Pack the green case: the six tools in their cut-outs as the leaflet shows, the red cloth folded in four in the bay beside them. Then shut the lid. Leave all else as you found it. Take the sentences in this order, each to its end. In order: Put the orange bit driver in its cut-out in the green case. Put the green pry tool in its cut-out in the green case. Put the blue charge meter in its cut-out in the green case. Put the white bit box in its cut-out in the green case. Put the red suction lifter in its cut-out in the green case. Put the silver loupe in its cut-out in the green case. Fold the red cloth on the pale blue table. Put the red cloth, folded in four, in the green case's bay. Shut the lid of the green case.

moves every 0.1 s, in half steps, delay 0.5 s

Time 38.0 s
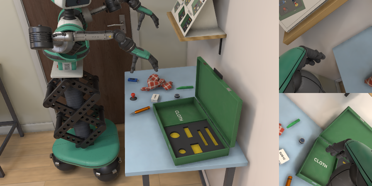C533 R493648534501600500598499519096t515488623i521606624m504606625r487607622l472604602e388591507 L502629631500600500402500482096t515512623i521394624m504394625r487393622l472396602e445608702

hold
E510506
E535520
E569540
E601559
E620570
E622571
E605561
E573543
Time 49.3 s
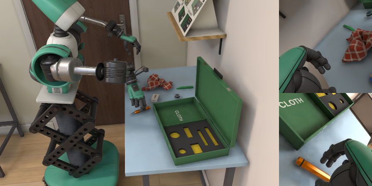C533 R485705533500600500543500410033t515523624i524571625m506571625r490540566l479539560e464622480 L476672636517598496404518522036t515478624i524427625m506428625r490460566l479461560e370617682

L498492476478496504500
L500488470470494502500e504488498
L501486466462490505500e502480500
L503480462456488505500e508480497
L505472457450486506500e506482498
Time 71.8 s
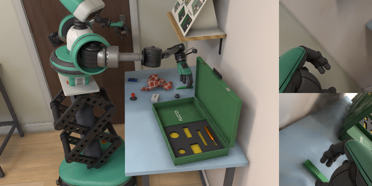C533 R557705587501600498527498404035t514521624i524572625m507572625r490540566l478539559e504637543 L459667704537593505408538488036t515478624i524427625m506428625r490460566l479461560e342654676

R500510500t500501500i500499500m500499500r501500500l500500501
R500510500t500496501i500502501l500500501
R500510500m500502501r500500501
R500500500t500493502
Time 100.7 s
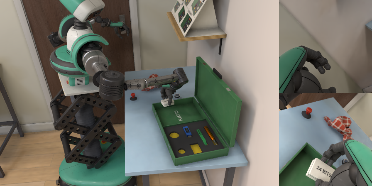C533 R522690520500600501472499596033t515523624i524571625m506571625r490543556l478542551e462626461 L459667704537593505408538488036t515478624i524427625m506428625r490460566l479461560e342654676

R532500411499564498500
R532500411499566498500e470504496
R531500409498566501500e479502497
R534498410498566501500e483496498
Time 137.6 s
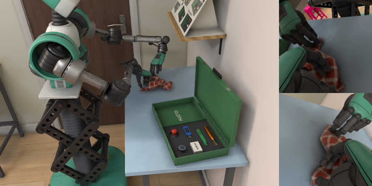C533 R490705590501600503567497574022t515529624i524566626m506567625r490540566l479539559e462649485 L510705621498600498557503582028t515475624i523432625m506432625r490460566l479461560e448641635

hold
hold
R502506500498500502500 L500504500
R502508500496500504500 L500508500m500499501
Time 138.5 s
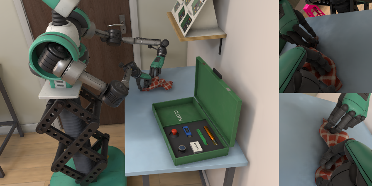C533 R490709590501600502571498570024t515527624i524566626m506566625r490540566l478539560e460652487 L509710621498600497557503582028t515475624i523432625m506432625r490460566l479461560e448643634

R500508498498500502500 L502506500498500504500
R502510498 L502508502494500504500t499500501
hold
L500510500
hold
Rt500499500
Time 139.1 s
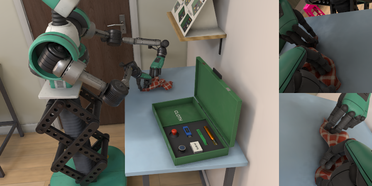C533 R490709590501600501571499570024t515528625i524566626m506566625r490540566l478539560e460652487 L509711621498600497557503582028t515475624i523432625m506432625r490460566l479461560e449643633

Lt498502500
R500510498498500502500 L498508498
Rt500504500i500496500m500498501 L498508498500500500500t499498500i500502500m500504499
R502510500t500506500i500494500m500495501 L498508498t499495500i500505500m500506499
R504510502i500494500 L496508496
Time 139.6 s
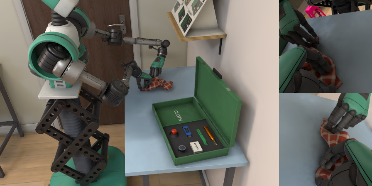C533 R490709590500600500572500570023t515528625i524566626m506566625r490540566l478539560e460652488 L509711621497600495557506582027t516473625i523432625m506431626r490460566l479461560e451642632

R506510502t500506500i500494500m500495500 L494506494t500495500i500505500m500505500
R506510502t500506500i500494500m500495500 L494508494500500502500t500495500i500505500m500504500
R506510502t500506499i500494499m500495500 L496508494t501495500i500505500m500504500
R506510504t500507499i500493499m500495500 L496506494t501495500i500505500m500505500
R506510504t500506499i500494499m500495500 L496508496t501495500i500505500
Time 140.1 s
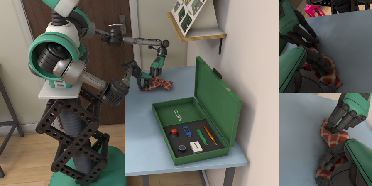C533 R491709590500600500572501570017t515531625i524562626m506563625r490540566l478539560e460651488 L509711620498600496557505582022t515472624i523435625m506435625r490460566l479461560e450642633

R506508504t500503500m500495500 L496508496t500495500i500505500m500505500
R506508502t500499500i499495500m500495500 L494508496t500495500i500506500m500505500
R506510502m500495500 L494508494t500494500i500506500m500505500
R506510502i499496499m500495500 L496508494t500493499i500506499m500505500
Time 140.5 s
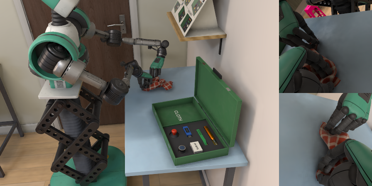C533 R492709591499600499572501570005t515536625i524555625m506556625r490540566l478539560e460651489 L508711619497600496557505582011t515467625i523440625m506440625r490460566l479461560e448643633

Rt501512497i499498499m499497498r500500499l501500499 L496508496t500498499i500506499m500505500
R502510500t502521493i498494497m499495496r500500497l501500497 Lm500506499
Rt503528490i497491496m499492494 L498510498t501490497i499503499m500503498
Rr500500497 L498508500t502481495i498505498m499505497r500500498l500500498
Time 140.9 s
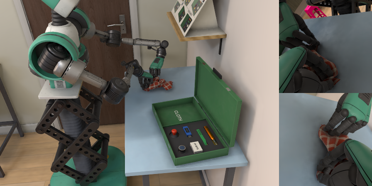C533 R493709592499600499572501570001t515535625i524550625m506551625r490540566l478539560e461651491 L507711618497600496557505582003t515464625i524446626m506446625r490460566l479461560e447644634

Rr500500497l501500497 Lt502473491i497509496m499508495r500500497l501500497
Lt503471489i496511495m498511494
Rr500500497 Lr500500497l501499497
Rr500500497l500500498 Lr500500497
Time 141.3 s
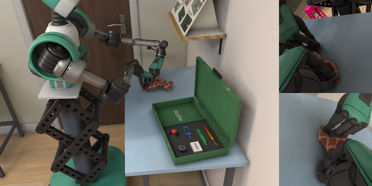C533 R493709592499600499572501570000t514537625i524549625m506550625r490540564l479539558e461651491 L507711617497600496557505582001t515466626i524450625m507449626r490460566l479461560e447644634

Rl500500498 L500508500m501511494l500500498
Rr500501497l500501498 Lr500500497l500500498
Ll500500498
Rl500501499 Lr500499497l500499498
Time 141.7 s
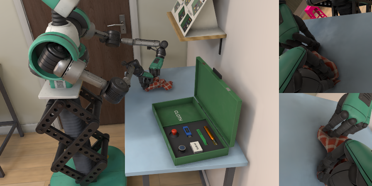C533 R493709592499600499572501570000t515538625i524549625m507550625r490540561l479539555e461651491 L507711617497600496557505582000t514463626i523449626m505448626r490460563l479461557e446645634

Rr500501499l500501499 Ll500499498
R500500498500496500500 L498500500
R500488494500494500500r499501499l500501499 L494486500500496502500r499499499
R498464490502488498500r499501499 L490460502500492502500l500499499
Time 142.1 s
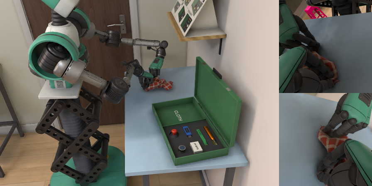C533 R493709592499600499572501570000t515538625i524549625m507551625r490540558l479540553e461651491 L507711617497600496557505582000t514463625i522449626m506448626r490460560l479460554e446645634

R494436486504482496500 L484432502498488500500
R492418484506476496500r500502499 L478412499498484500500r500499499
R493410480506474496500 L474404499500482502500
R491404478504476498500e525458459 L474400497500480502500r500499499
R491400476502478500500e525454461 L474398497498480500500
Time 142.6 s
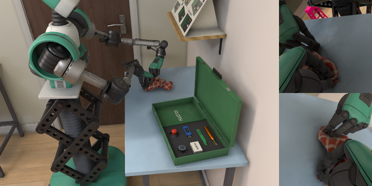C533 R493708592499600499570501571000t515538625i524549625m507551625r490541557l478541551e461650490 L506710617497600496556505583000t514463625i522449626m506448626r490459557l478459552e445645635

R489394472502482500500e523454465 L472392495498478500500
R487388468502484500500e519452466 L468388493498476502500
R487384466500486502500 L466386491498474502500
R487384466500488502500 L466386491500474502500
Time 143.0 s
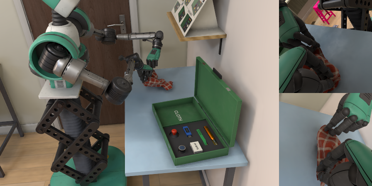C533 R492692588502600503558496582000t515538625i524549625m507551625r490543556l478542551e465645482 L502692617497600496546505588000t514463625i522449626m506448626r490458556l478458551e437643645

R487386466498488502500 L464388493500474502500e471456533
R487384466498486502500 L466386493498474502500
R487384466500486502500 L466386491498474500500
R487386466500488500500 L466386491498474500500
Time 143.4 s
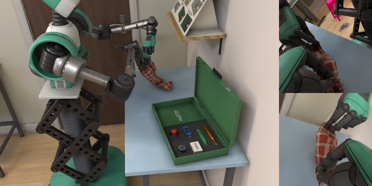C533 R489670582503600505546494589000t515538625i524549625m507551625r490543556l478542551e470635473 L496669616498600495531505595000t514463625i522449626m506448626r490457556l478458551e429638653

R487398468500488500500 L468398493500476502500
R491412472500490502500e506456492 L474414495500480502500
R495438478498494502500 L482438498500486500500
R498462486498496500500 L490462500500492500500
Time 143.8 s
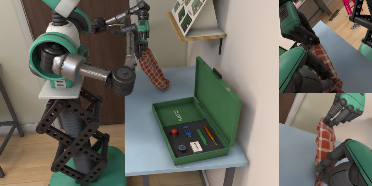C533 R486645575502600505537495593000t515539624i524549625m507551625r490543556l478542551e473625469 L489645614499600495512505599000t514463625i522449626m506448626r490457556l478458551e423629660

R500482492 L496482504500496502500
hold
hold
hold
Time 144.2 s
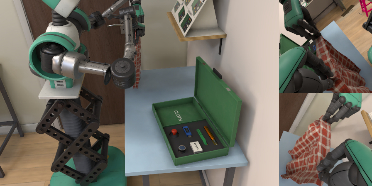C533 R483623568502600506529494596000t514540624i524550625m508553626r490543556l478542551e474616467 L483623612500600495495505600000t515462625i523447626m506447626r490457556l478458551e420621663

hold
hold
hold
hold
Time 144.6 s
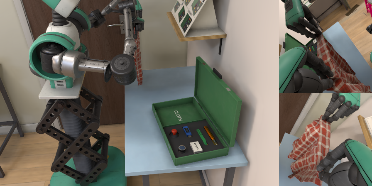C533 R483617567502600506526494596000t514541624i525550626m508554626r490543556l478542551e475613466 L481618612499600494491506599000t515462625i523446626m506447626r490457556l478458551e420619663

hold
hold
hold
hold
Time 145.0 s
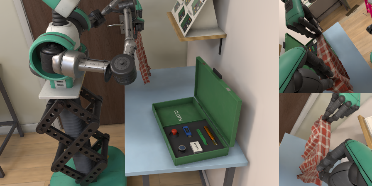C533 R483617566502600506526494596000t514541624i525550626m508554626r490543556l478542551e475613466 L481618612499600494491506599000t515462625i523446626m506447626r490457556l478458551e420619663

hold
hold
hold
hold
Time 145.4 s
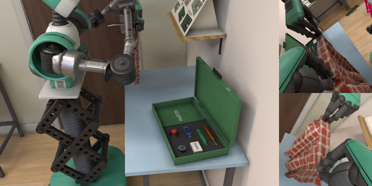C533 R483617567502600506526494596000t514541624i525550626m508554626r490543556l478542551e475613466 L481618612499600494491506599000t515462625i523446626m506447626r490457556l478458551e420619663

hold
hold
hold
hold
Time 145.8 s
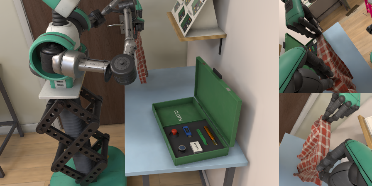C533 R483617567502600506526494596000t514541624i525550626m508554626r490543556l478542551e475613466 L481618612499600494491506599000t515462625i523446626m506447626r490457556l478458551e420619663

hold
hold
hold
hold
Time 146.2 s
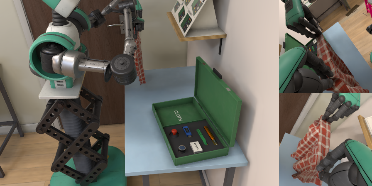C533 R483617567502600506526494596000t514541624i525550626m508554626r490543556l478542551e475613466 L481618612499600494491506599000t515462625i523446626m506447626r490457556l478458551e420619663

hold
hold
hold
hold
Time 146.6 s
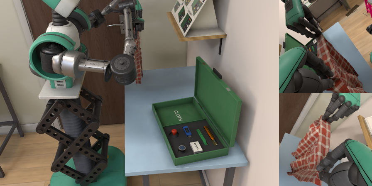C533 R483617567502600506526494596000t514541624i525550626m508554626r490543556l478542551e475613466 L481618612499600494491506599000t515462625i523446626m506447626r490457556l478458551e420619663

hold
hold
hold
hold
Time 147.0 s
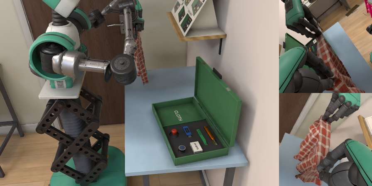C533 R483617567502600506526494596000t514541624i525550626m508554626r490543556l478542551e475613466 L481618612499600494491506599000t515462625i523446626m506447626r490457556l478458551e420619663

hold
hold
hold
hold
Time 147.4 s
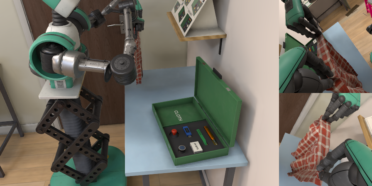C533 R483617567502600506526494596000t514541624i525550626m508554626r490543556l478542551e475613466 L481618612499600494491506599000t515462625i523446626m506447626r490457556l478458551e420619663

hold
hold
hold
hold
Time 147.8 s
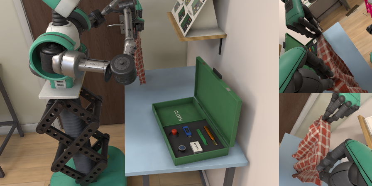C533 R483617567502600506526494596000t514541624i525550626m508554626r490543556l478542551e475613466 L481618612499600494491506599000t515462625i523446626m506447626r490457556l478458551e420619663

hold
hold
hold
hold
